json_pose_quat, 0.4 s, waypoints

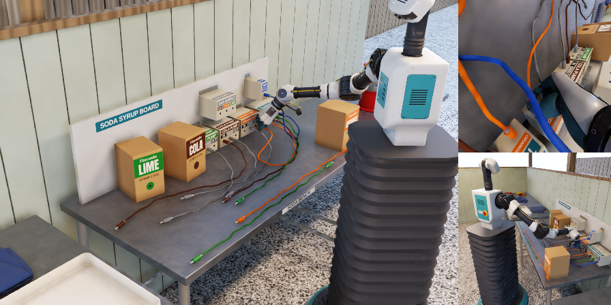R 420 -661 60, 36 -59 -73, 56 76 -33, 2, tips 19 36 123, 17 60 126, 7 45 63, -10 43 56, -22 42 51. Base. Camera 630 1645 1053, -2 -90 -44, -100 2 1
{"arm": {"position": [0.420, -0.661, 0.060], "rotation": [0.267, 0.237, 0.898, -0.256], "gripper": 0.002, "thumb": [0.019, 0.036, 0.123], "index": [0.017, 0.060, 0.126], "middle": [0.007, 0.045, 0.063], "ring": [-0.010, 0.043, 0.056], "little": [-0.022, 0.042, 0.051]}, "base": [0.000, 0.000, 0.000]}

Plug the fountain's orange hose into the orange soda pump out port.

{"arm": {"position": [0.420, -0.661, 0.059], "rotation": [0.273, 0.237, 0.896, -0.260], "gripper": 0.000, "thumb": [0.018, 0.061, 0.112], "index": [0.021, 0.031, 0.111], "little": [-0.021, 0.041, 0.051]}}
